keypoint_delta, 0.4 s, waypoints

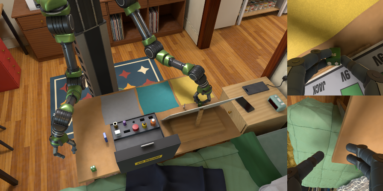R -461 1112 506, 17 95 -26, 83 0 56, 41, tips 0 -30 146, 12 29 147, -12 29 147. L 339 1153 877, -4 100 -8, 91 0 -42, 17, tips 0 17 145, 12 -15 145, -12 -21 147. Base. Camera 1198, -3 77 63, 100 4 0

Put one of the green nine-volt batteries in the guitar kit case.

R500501500504499502497499497t500500500i500500500m500500500 L499492499489500508515500495t500494498i500502500m500509497
